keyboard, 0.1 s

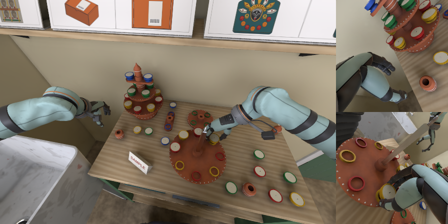R 165 417 249, 0 100 0, -100 0 6, 32, tips 12 16 104, 18 60 106, 3 61 105. L -263 406 335, 0 100 0, -5 0 -100, 49, tips 13 -9 104, 18 -70 106, 3 -70 105. Base. Camera 1290, -1 74 67, 100 1 0

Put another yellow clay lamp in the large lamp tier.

R> f2 x15 L> x1
